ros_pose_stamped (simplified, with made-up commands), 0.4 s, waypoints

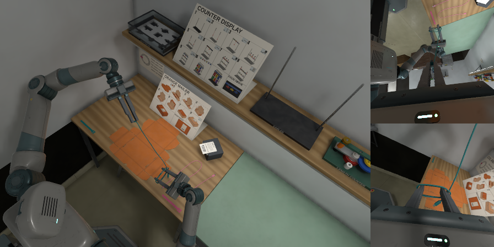R 542 -63 1052, 4 87 -49, 97 9 24, 53. L 549 119 1384, -20 -79 -58, 97 -25 0, 11. Base. Camera 137 -395 2308, 49 29 -82, 64 -76 11
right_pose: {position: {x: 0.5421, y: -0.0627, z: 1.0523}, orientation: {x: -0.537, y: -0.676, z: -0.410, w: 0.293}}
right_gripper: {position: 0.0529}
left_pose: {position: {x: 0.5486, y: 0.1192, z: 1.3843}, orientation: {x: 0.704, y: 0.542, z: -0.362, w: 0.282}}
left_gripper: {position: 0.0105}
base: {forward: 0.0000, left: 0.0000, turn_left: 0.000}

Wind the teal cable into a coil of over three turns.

right_pose: {position: {x: 0.6482, y: -0.0557, z: 1.1124}, orientation: {x: -0.579, y: -0.600, z: -0.495, w: 0.244}}
right_gripper: {position: 0.0535}
left_pose: {position: {x: 0.4610, y: 0.1091, z: 1.3572}, orientation: {x: 0.704, y: 0.539, z: -0.366, w: 0.281}}
left_gripper: {position: 0.0000}
